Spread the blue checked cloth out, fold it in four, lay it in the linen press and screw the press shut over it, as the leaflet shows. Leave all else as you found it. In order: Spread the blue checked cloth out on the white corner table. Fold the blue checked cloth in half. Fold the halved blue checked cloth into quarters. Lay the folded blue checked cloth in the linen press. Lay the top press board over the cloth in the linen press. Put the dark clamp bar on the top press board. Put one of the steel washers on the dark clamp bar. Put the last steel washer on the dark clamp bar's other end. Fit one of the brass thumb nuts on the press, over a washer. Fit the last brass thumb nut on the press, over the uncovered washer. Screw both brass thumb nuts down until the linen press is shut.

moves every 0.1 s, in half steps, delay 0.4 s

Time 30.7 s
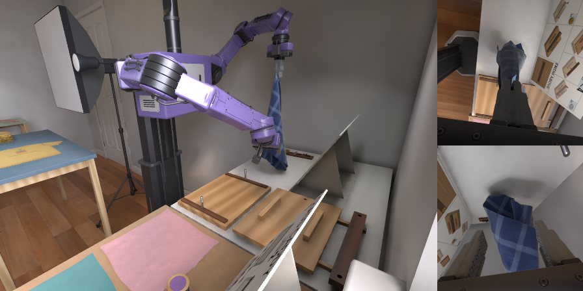C518 R550574454530562572408500538070e468499381 L565504491500600500578500437002e537446570

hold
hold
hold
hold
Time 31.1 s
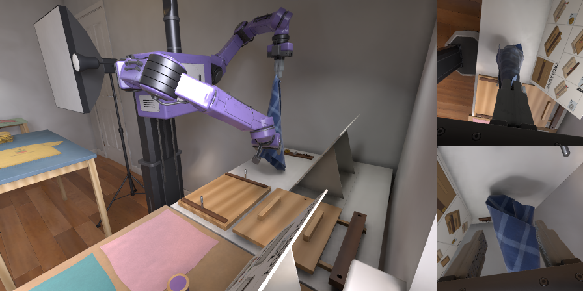C518 R550574454530562572408500538070e468499381 L565504491500600500578500437002e537446570

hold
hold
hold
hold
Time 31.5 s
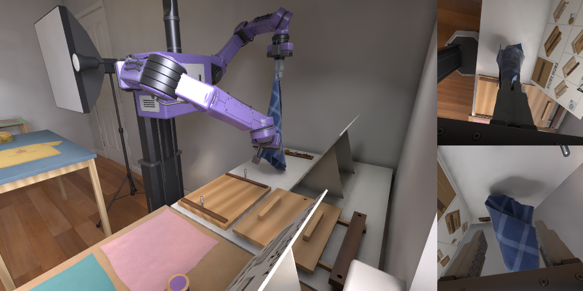C518 R550574454530562572408500538070e468499381 L565504491500600500578500437002e537446570

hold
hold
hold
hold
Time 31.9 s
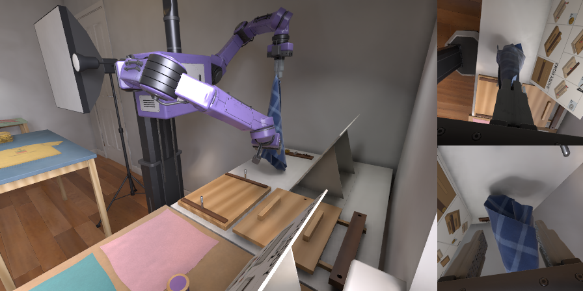C518 R550574454530562572408500538070e468499381 L565504491500600500578500437002e537446570

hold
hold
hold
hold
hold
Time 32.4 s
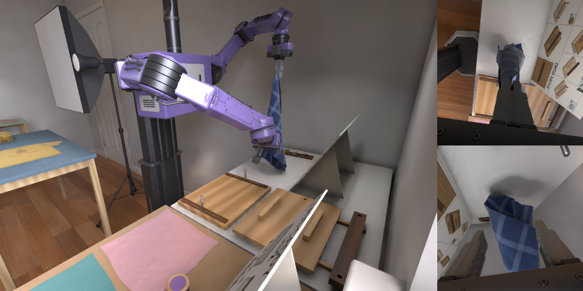C518 R550574454530562572408500538070e468499381 L565504491500600500578500437002e537446570

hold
L500492500500484500500e502502500
L500484500500466500500e502502500
L500476500500448500500e502502500
L500472500500440500500e500498500
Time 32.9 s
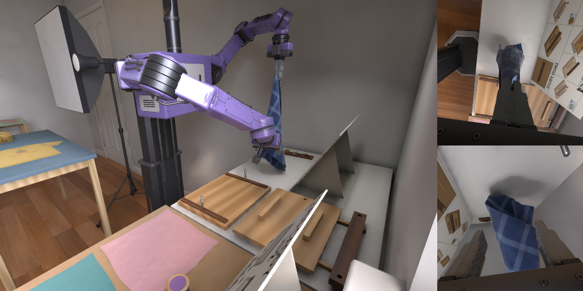C518 R550574454530562572408500538070e468499381 L565504491500600500578500437002e537446570

L500470500500436500500e500498500
L498470500500434500500e500500498
L498478500500434500500e500502498
L500484500500434500500e502504499
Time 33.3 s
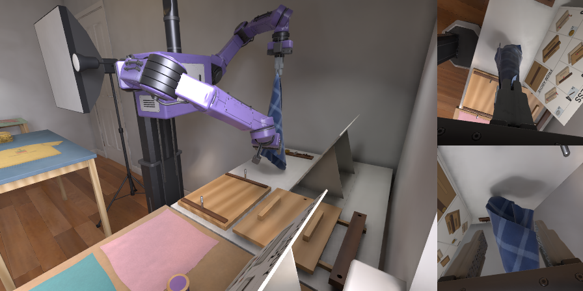C518 R550574454530562572408500538070e468499381 L565501491500600500592500462002e537446570

L500492500500434500500e500498498
L500496502500434500500e502500500
L500498500500434500500e498498500
L500500500500434500500e502502500
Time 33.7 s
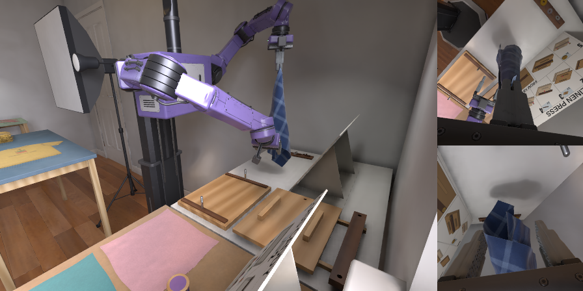C518 R550574454530562572408500538070e468499381 L565496491500600499600500509002e537446570

L500500500500434500500e499498498
L500500500500434500500e502502500
L500498500500434502500e498498500
L500498500500434502500e502502500
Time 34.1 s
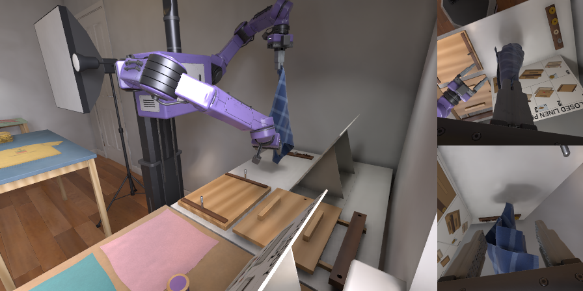C518 R550574454530562572408500538070e468499381 L565496491500600500590500545002e537446570

L500498500500434500500e498498500
L500500500500434500500e502502500
L498500500500434500500
L498500500500434500500e498498500
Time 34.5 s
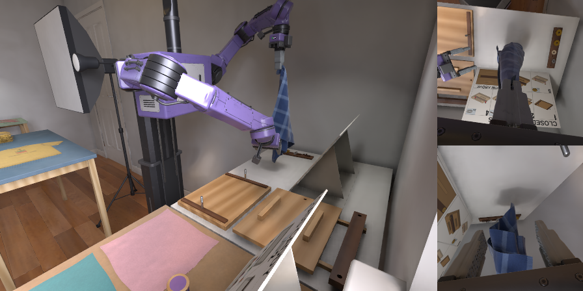C518 R550574454530562572408500538070e468499381 L565495491500600500563500578002e537446570

L500500500500434500500e498498500
L500500500500436500500e504504501
L501500502500434500500e500500500
R501498502 L500500502500434500500e500502500
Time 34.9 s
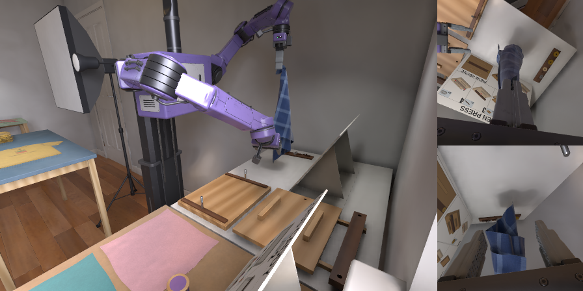C518 R550574454530562572408500538070e468499381 L565496491500600500525500597002e536445570

R511494513 L500500500500434500500e498500500
R524488528500504500500 L498502500500434500500
R545482547500508500500 L500504500500434500500e487484495
R555476562500512500500 L500510502500436500500
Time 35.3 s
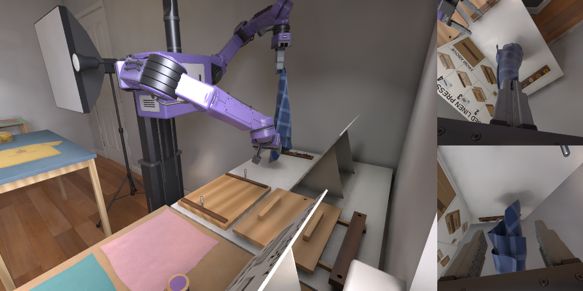C518 R550574454530562572408500538070e468499381 L565496491500600500482500598002e536446570

R559474565500512500500 L500524502500440500500
R554476560500510500500 L500540502500448500500
R542482542500508500500 L500540500500458500500e499498498
R525488526 L500532498500470500500
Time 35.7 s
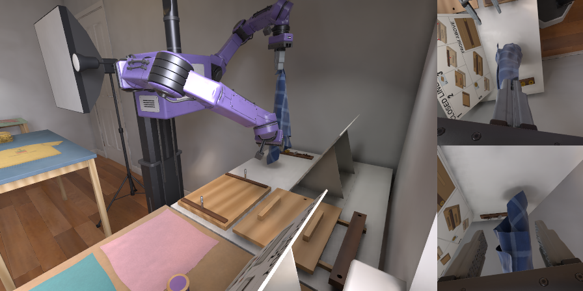C518 R557571461533562571409500542070e475497386 L565496491500600500443500582002e534443569

R511494513 L500518498500482500500
R503498505500502498500
hold
R498500500
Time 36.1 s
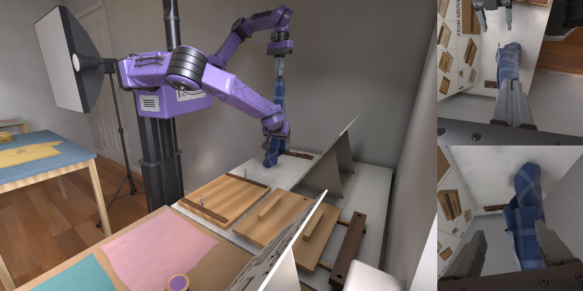C518 R565568470536562569411499546070e482495393 L565503492500600500422500562002e533442569

L498500500
hold
hold
hold
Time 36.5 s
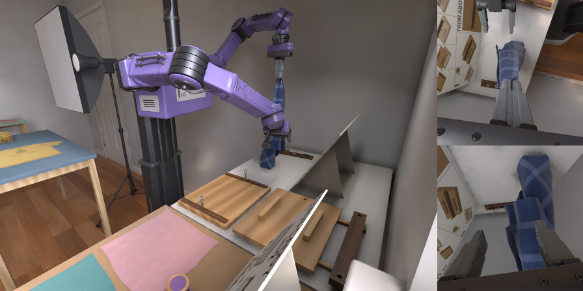C518 R566567471537562569412500547070e482494394 L565504491500600500420500560002e533442569

hold
hold
hold
hold
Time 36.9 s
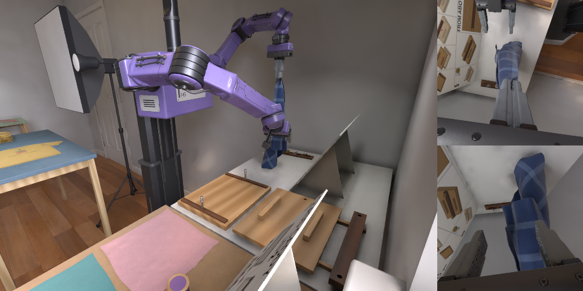C518 R566567471537562569412500547070e482494394 L565504491500600500420500560002e533442569

hold
hold
hold
hold
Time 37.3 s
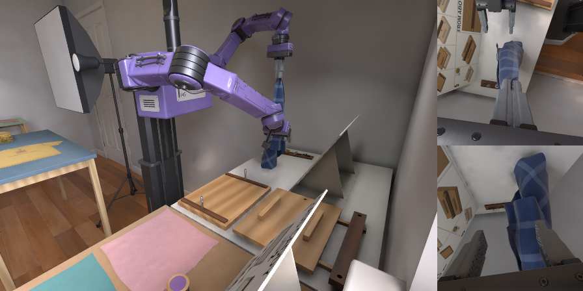C518 R566567471537562569412500547070e482494394 L565504491500600500420500560002e533442569

hold
hold
hold
hold
